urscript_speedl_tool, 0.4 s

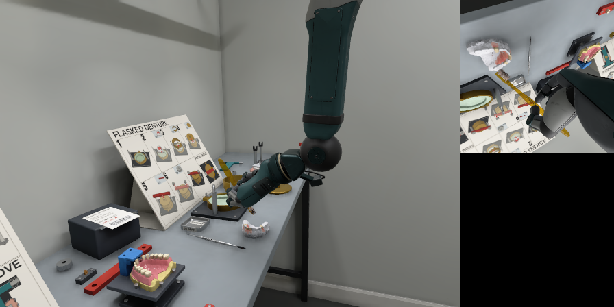R -1 234 684, -48 13 87, -66 59 -46, 2, tips 17 33 107, 18 56 108, 7 45 62. Base. Camera 364, -1 22 98, 100 4 0

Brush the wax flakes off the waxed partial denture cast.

speedl(in_tool([0.038, -0.003, -0.066, 0.38, -0.73, 0.22]), a=5)
rq_move(254)
set_thumb([0.000, 0.000, 0.000])
set_index([0.000, 0.000, 0.000])
set_middle([0.000, 0.000, 0.000])
set_base([0.000, 0.000, 0.000])
